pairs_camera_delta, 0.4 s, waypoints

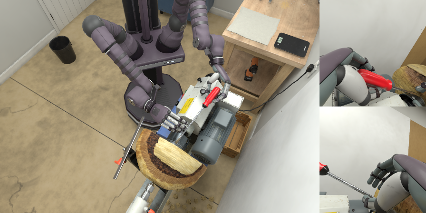R 104 73 925, 83 50 25, 18 18 -97, 26, tips 15 22 139, 21 63 140, 4 64 140, -12 64 136, -27 67 121. L 228 -39 935, -43 88 19, -79 -47 40, 16, tips 13 -27 140, 19 -62 142, 4 -53 141, -12 -47 134, -28 -51 120. Camera 2053, -3 -48 -88

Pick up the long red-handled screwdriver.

R: position x=+20 y=+12 z=+7 rotation rx=-0.3 ry=+0.1 rz=+0.7 grip=-1 thumb thumb_x=+0 thumb_y=-1 thumb_z=+0 index index_x=+0 index_y=-1 index_z=+1 middle middle_x=+0 middle_y=-1 middle_z=+1 ring ring_x=+0 ring_y=-1 ring_z=+0 little little_x=+0 little_y=-1 little_z=+0 | L: position x=+0 y=+0 z=+0 rotation rx=-0.1 ry=-0.1 rz=+0.0 grip=-16 thumb thumb_x=+7 thumb_y=-36 thumb_z=-14 index index_x=+0 index_y=+36 index_z=-19 middle middle_x=+0 middle_y=+3 middle_z=-2 ring ring_x=+0 ring_y=+0 ring_z=+0
